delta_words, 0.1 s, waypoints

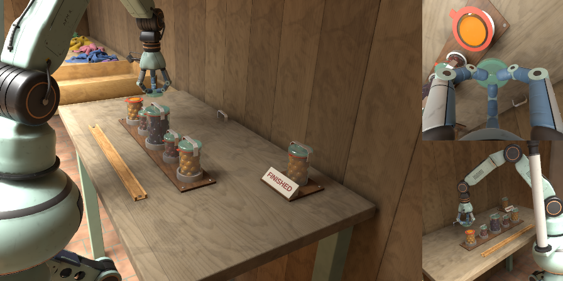R -197 371 1218, 1 100 1, 75 -1 66, 17, tips 0 -17 132, 14 8 132, -15 8 132. Base. Camera 491, 1 42 91, 100 -2 0

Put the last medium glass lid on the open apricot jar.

R left 60 up 20 near 5 tipaway 0 close 15t500505497i493496495m507496496 B500501500
